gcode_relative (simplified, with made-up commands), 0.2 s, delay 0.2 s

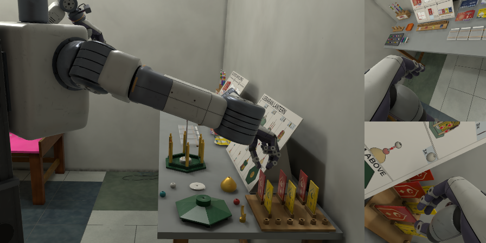R 528 -442 122, -37 -34 -87, 69 -73 -1, 17, tips 15 31 125, 24 62 126, 6 63 126, -10 40 67, -21 39 60. L 503 368 404, 0 0 -100, -100 0 0, 96, tips 15 12 123, 21 -106 124, 4 -106 125, -13 -107 122, -28 -104 102. Base. Camera -420 -868 528, 75 60 -27, 63 -77 4

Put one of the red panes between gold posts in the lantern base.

T1 G91 G1 X-0.1 Y-0.6 Z-0.1 A0.1 B0.1 C-0.2 S16.6
